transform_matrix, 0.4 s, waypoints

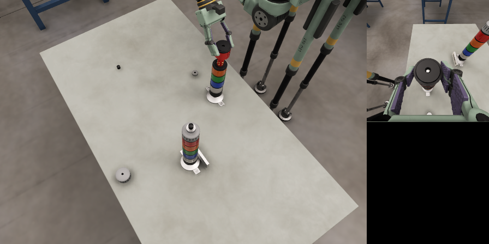R 517 62 328, 1 71 -71, 100 -2 0, 57. Base. Camera 1010 578 1117, -24 -38 -89, -84 55 -1
matrix: 0.016 1.000 0.012 0.517 0.709 -0.020 0.705 0.062 0.705 -0.003 -0.709 0.328; gripper: 0.057
base: 0.000 0.000 0.000

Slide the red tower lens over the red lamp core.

matrix: 0.016 1.000 0.012 0.517 0.708 -0.020 0.706 0.061 0.706 -0.003 -0.708 0.322; gripper: 0.052
